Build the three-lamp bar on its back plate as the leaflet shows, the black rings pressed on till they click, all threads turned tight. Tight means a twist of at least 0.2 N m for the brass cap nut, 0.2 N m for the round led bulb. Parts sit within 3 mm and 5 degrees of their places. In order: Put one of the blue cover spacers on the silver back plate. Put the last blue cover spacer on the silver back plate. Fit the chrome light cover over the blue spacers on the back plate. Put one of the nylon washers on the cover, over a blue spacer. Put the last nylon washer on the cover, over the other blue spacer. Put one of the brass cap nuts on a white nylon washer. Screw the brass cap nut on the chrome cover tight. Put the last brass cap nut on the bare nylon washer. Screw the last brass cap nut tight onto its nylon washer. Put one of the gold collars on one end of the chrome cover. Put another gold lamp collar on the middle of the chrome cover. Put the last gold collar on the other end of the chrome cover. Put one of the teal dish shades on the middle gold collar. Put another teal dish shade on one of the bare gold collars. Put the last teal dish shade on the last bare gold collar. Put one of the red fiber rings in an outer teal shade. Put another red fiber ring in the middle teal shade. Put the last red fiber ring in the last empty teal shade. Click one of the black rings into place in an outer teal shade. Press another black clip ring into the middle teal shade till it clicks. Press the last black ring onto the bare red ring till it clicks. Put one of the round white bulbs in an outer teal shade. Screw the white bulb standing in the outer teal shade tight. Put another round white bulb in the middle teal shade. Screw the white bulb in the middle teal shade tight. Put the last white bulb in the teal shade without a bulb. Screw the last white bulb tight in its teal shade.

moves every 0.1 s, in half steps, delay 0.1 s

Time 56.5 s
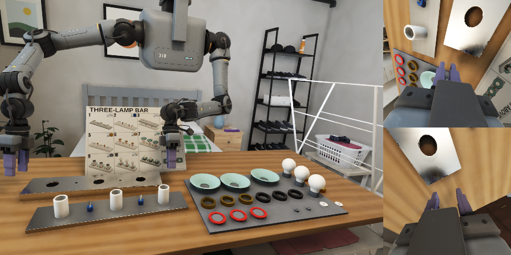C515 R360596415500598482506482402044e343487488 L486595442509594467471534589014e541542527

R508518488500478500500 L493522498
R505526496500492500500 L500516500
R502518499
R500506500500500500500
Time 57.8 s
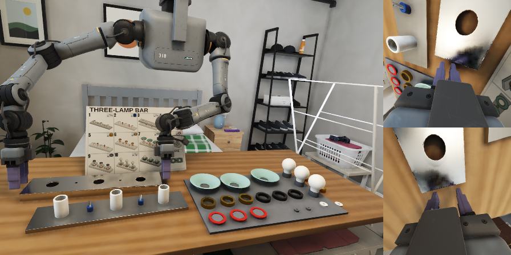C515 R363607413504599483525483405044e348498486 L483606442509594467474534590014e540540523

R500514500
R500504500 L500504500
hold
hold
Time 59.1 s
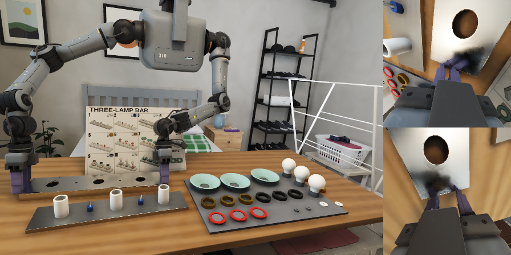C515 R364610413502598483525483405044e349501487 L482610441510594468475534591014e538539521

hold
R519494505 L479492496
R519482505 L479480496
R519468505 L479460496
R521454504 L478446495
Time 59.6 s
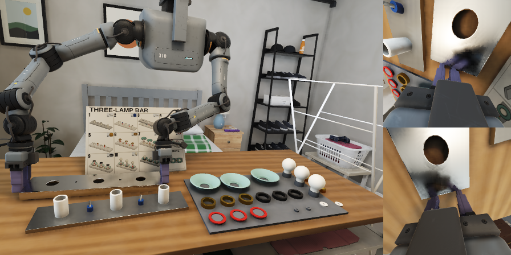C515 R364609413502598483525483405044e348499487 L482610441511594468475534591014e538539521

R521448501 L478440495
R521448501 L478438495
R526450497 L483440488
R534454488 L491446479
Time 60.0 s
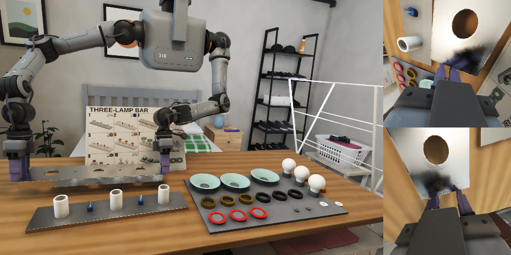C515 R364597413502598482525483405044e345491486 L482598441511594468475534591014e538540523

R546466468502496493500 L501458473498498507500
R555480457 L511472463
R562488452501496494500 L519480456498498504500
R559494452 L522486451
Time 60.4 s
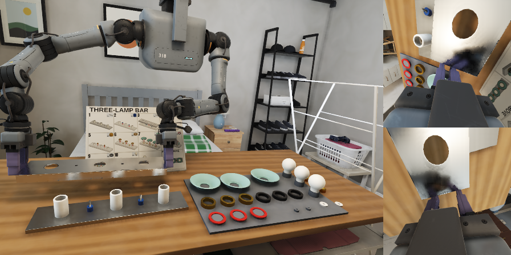C515 R369590407502599483526483405044e347492483 L486591436511594468473533590014e537540522

R558500448501496494500 L522492454497498505500
R556502449 L525492454
R558500448502496496500 L526492456498498504500
R557498446500496497500 L526492453498498504500
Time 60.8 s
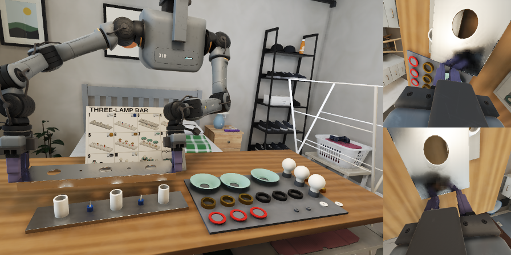C515 R377589397503599483528483406044e356501475 L494590428511594468472534590014e538538518

R555500444499496496500 L526494456498496504500
R555506447501496494500 L527496454
R550508454500496497500 L521504462497498503500
R542518466 L513516469
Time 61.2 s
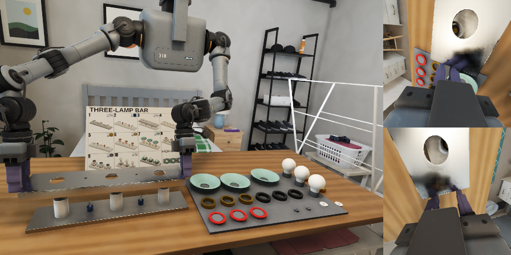C515 R387590383504599484530483406044e367505464 L503590418512594469469533589014e539534513

R530530483 L501528479498500504500
R523532497 L490528488
R521522501 L482516494
R520510502 L478504495
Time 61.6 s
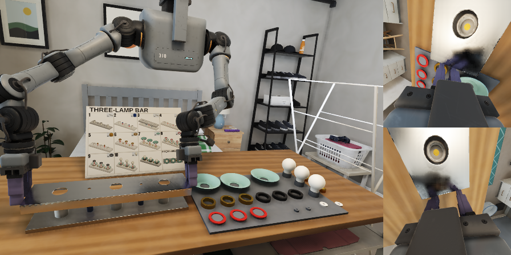C515 R391595379504599483531483406044e374508460 L507596414512594469468533589014e540532510

R523504502
L477492491
hold
hold
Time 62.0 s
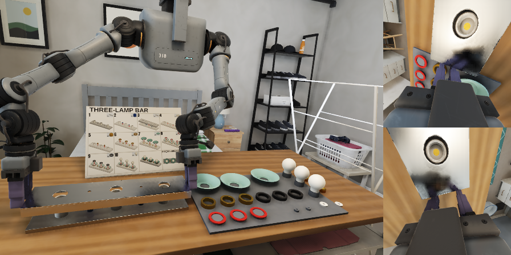C515 R391597379503599483531483407044e375508460 L507598414513594469468534589014e540532510

hold
R523502502 L475494495
R524508498501496494500 L475500497497500505500
R524512498 L475504497
R525514503 L477504493
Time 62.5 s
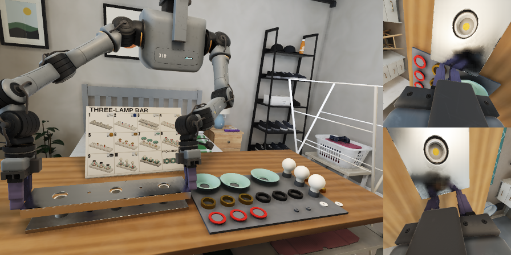C515 R391598378503598483532483407044e375508460 L507599414513594469468534589014e540532510

R523514502 L475504492
R523516502 L477506493
R525520503 L477510493
R524522504 L477512493
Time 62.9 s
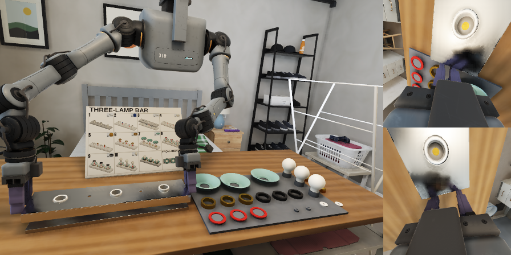C515 R391601378503598483532483407044e377509459 L507602414513594469468534589014e540532509

R523522502 L475512492
R523522502 L475512492
R524520501 L475512492
R525520503 L475510492
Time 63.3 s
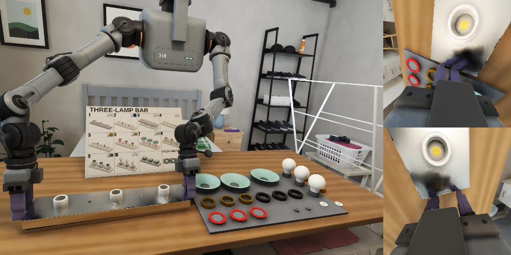C515 R391605378503598483532483407044e379511459 L507607414513594469468534589014e539531509

R525514503 L475504492
R525508503 L474498493
L474494493
hold
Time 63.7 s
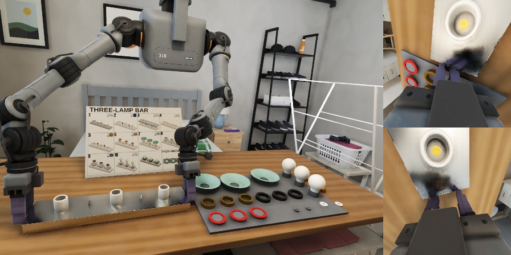C515 R391608378503598483532483407044e381511458 L507609414513594469468534588014e538531508

hold
R514502501 L486494499
R506498498 L496490501
R500478497 L500476500
R496458495 L503460500
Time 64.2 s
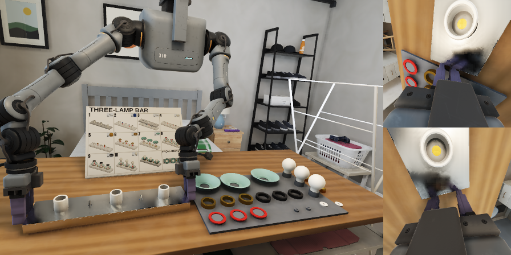C515 R391609378504598483532483407044e381511458 L507609415512594468468534589014e539531509

R495456497 L512452508500494503500
R498470501 L525452521499484506500
R501484502 L551458541499472511500
L574464559497460515500
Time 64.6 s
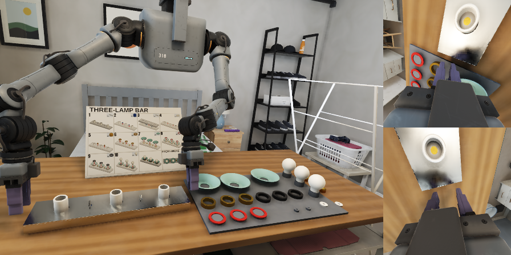C515 R391600377505598483532482407044e377509459 L509599417511594468462534586014e543535514

L588468570495452517500
L592468572494448515500
L592468572491448515500
R500500500 L594466573490448516500
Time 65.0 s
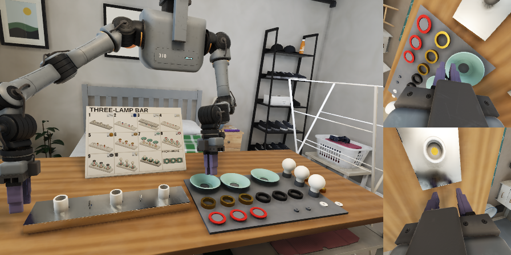C515 R391600377505598483532482407044e377508458 L525592429510594468436531570014e548544534

L596468574489448514500
L595468572487448513500
L594468571486448511500
L594468571485448510500
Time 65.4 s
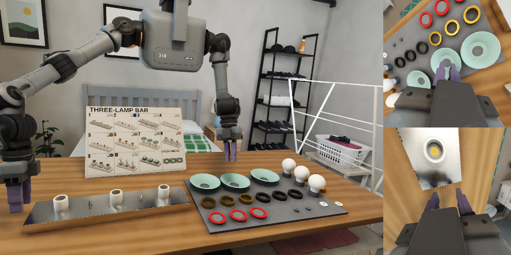C515 R391600377506598483532482407044e377508459 L548583447513592464409525533014e548548555

L594466571485448507500
L594466571485450507500
L586470564484454505500
L574476556487460503500
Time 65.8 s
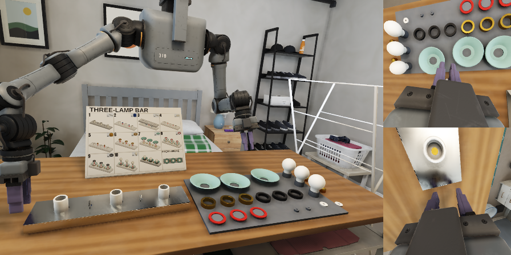C515 R391600377506598483532482407044e377508459 L569575462521589460402520493014e547548572

L554482538490472500500
L533490522494482499500
L516496510
hold
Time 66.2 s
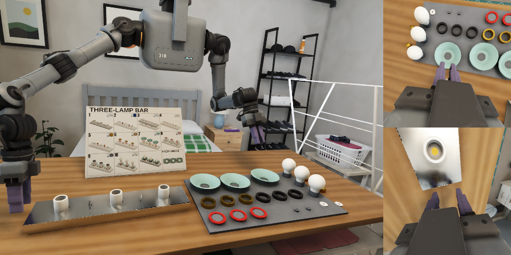C515 R391600377506598483532482407044e377508459 L581572471529586458406517470014e547547580

L500500500500500500500
hold
B500500501
B501502509
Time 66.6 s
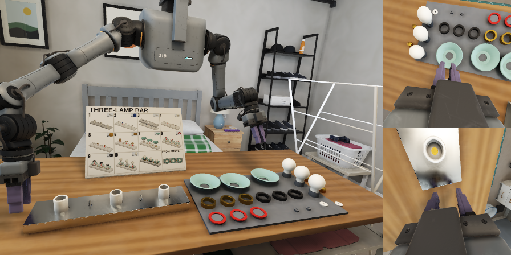C515 R391600377505598483532482407044e377508459 L581571472530586459407517469014e547546580

B502506523
B503510539
B503513552
B503515562
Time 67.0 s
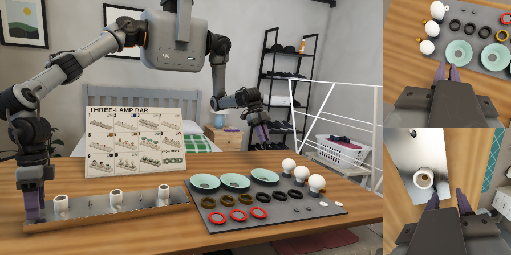C515 R409600371507598484540482410044e385508453 L591571482533586461410517461014e547546585

B503516567
B504517569
B505516566
L500500500 B504514558
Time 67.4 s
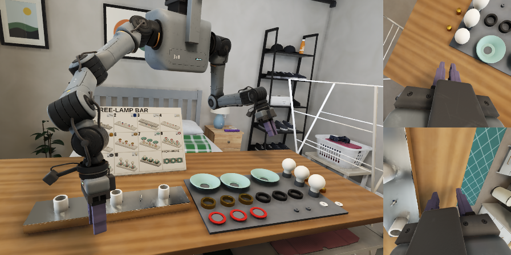C515 R449600364510598485556482419044e414508438 L607571505539586468418517445014e545546600

B503511547
B502508534
B502504519
B501502509
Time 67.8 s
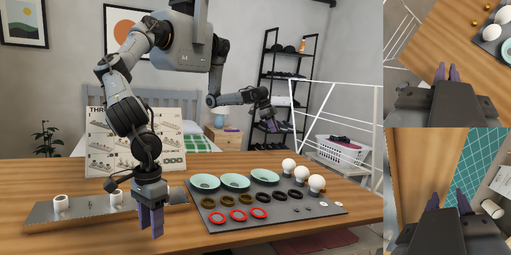C515 R484600363512598487568483429044e436508431 L618571527544586474427517433014e542547611

B502503514
B505505529
B507508545
B508511557
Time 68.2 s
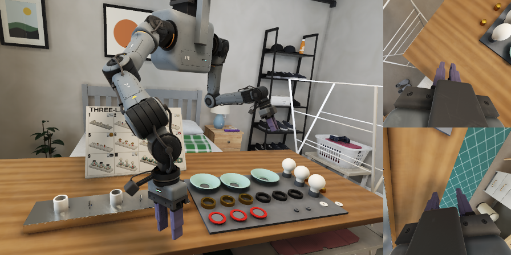C515 R498600363513598488572482433044e445508429 L622571536546586477432517429014e541546615

B509513565
B510513568
B511513568
B510512564
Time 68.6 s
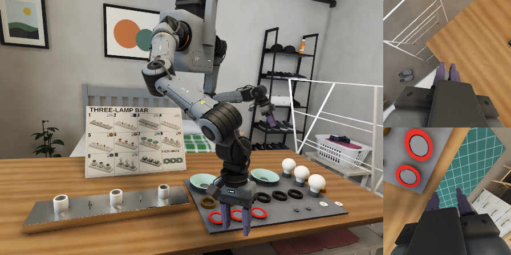C515 R543600370515598491584482449044e476508424 L629571564549586487448517417014e535546624

B509510556
B507508544
B505506530
B502503515
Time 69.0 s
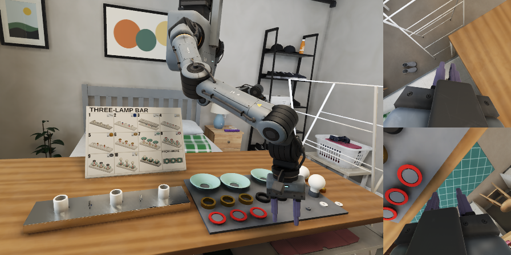C515 R576600382516598493591483463044e504508424 L632571587551586495461517409014e528547632

B501501509
B504501517
B508503532
B511505547
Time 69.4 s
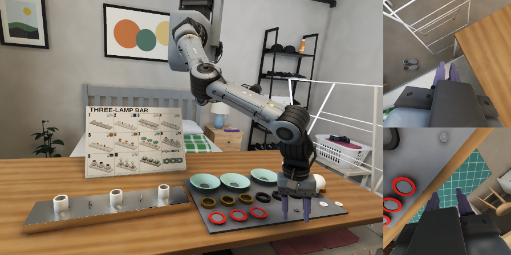C515 R583600384516598494592483466044e512508425 L631572591551586496465517408014e526546634

B512507559
B514508566
B515508569
B515507568
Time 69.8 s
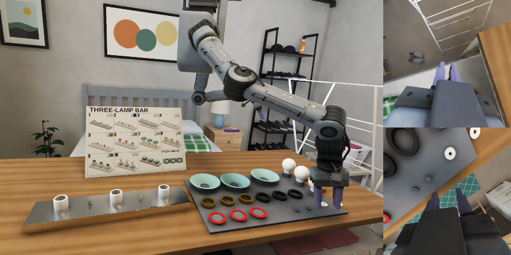C515 R623600405517598497597482485044e540508430 L629571617550586506483517403014e518546638

B514506563
B512505554
B509504541
B506503527
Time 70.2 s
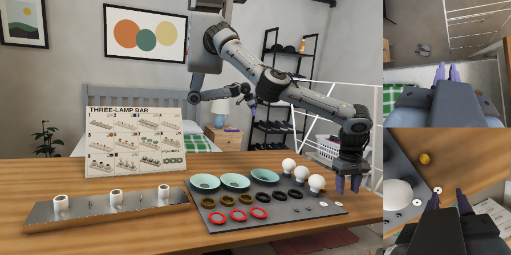C515 R655600430517598500598483503044e571508440 L622571640549586515501517401014e509547640

B503502512
hold
hold
hold
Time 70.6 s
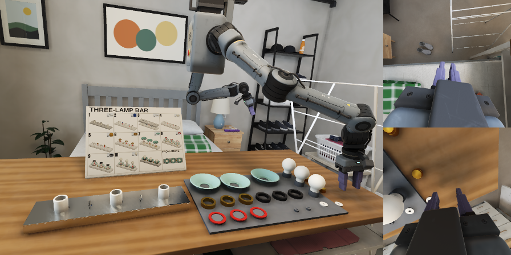C515 R660600436517598501598483506044e578508444 L621571644548586517505517402014e507546640

hold
R497500498500508500492
R492502494500520503500
R488504489501536506500 L499502502
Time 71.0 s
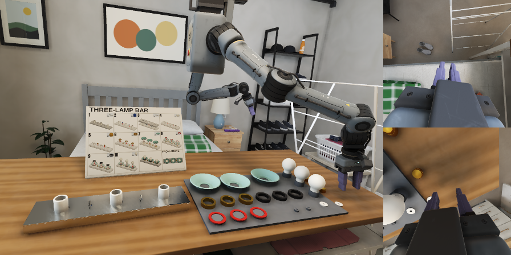C515 R660600435518598500598482504044e578509444 L621571644548586517505517402014e507546641

R485504487500552507500 L500502503
R477504484501566508500 L500502503499500502500
R474504482504574508500 L500500503
R475506480506576509500 L500502503
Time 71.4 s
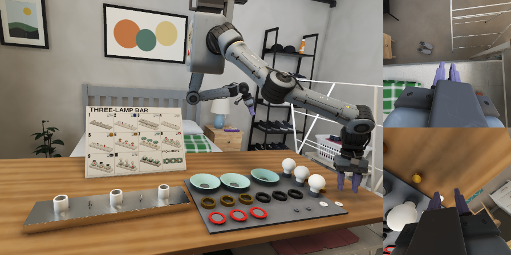C515 R656600433512599496593488467036e578510445 L621572645547586517505517402014e507547639

R475508483506574509500 L501502506
R476506486507574507500 L500502507500500503500
R475506483508572506500 L501502506
R480508486507562505500
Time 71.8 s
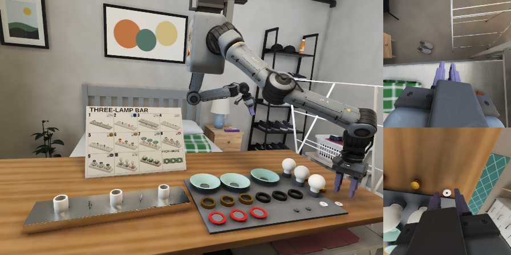C515 R650602428502600497555496416036e579511447 L621572646546587517504517402014e508547637

R484514491505548503500 L499502502
R491520496503528502500
R495524497500510500500 L499500502
R500516500
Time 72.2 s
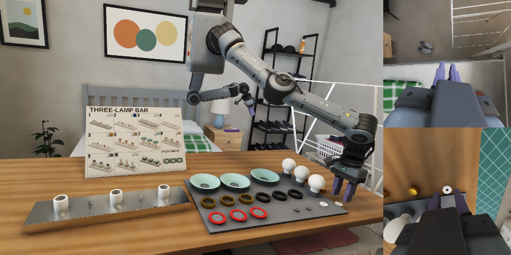C515 R647606426500600500527500404036e580511448 L621572646546587517504517402014e508547637

R500508500500500500500
hold
hold
hold
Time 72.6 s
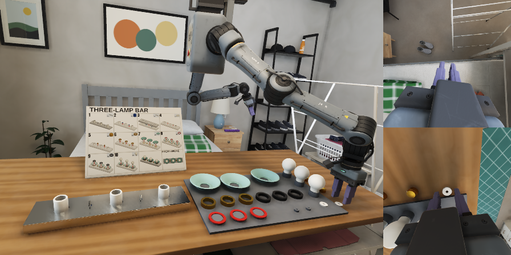C515 R647607426500600500527500404036e581511449 L621572646546587517504517402014e508547637

hold
R500510500
R500520500
R500522503
R500518500
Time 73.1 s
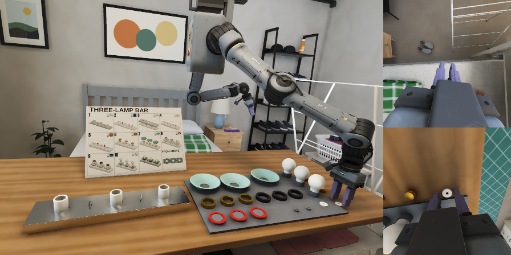C515 R647609426500600500527500404036e582512450 L621572646546587517504517402014e508547637

R500512500
hold
hold
hold
R501500498500500500485
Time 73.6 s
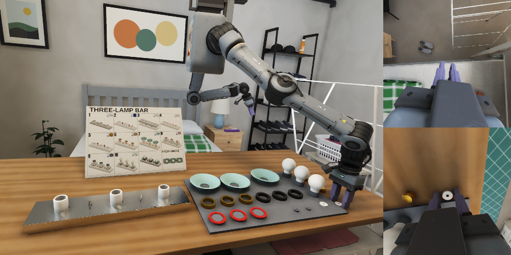C515 R647612426500600500527500404036e583512452 L621572646546587517504517402014e508547637

hold
hold
hold
hold
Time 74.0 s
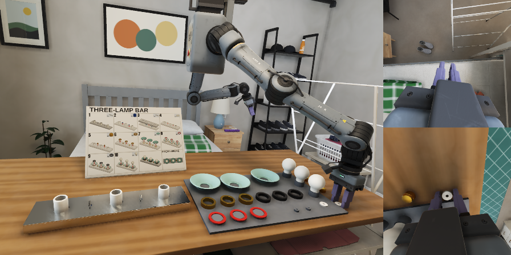C515 R647612426500600500527500404024e584512452 L621572646546587517504517402014e508547637

hold
R500498500500500500496
R500492500
R500482500
R500466500
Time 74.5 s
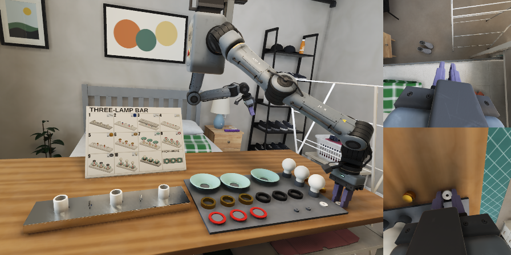C515 R647612426500600500527500404024e583512451 L621572646546587517504517402014e508547637

R500454500
R498460499
R500476500
R500488500
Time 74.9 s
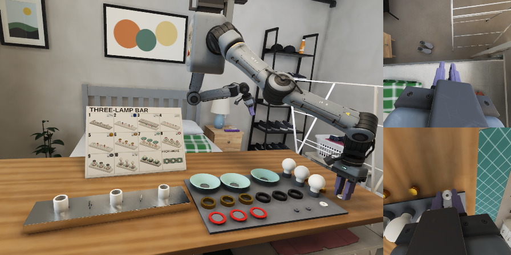C515 R647603426500600500527500404024e579511447 L621572646546587517504517402014e508547636

hold
R500500500
hold
B499500499
B496500492
